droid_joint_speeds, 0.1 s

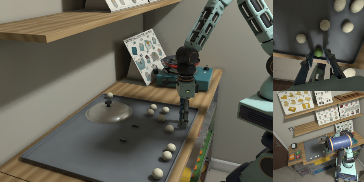R joints -18 31 47 123 -36 40 34, 241 333 34, 0 0 -100, 82 -57 0, 42. Torso joints 353. Base. Camera -445 1084 595, 74 -55 -39, -60 -80 -2

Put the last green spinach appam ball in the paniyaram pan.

[0.00, 0.01, -0.01, -0.02, 0.00, 0.01, -0.01, 0.74, 0.000, 0.000, 0.000, 0.00]
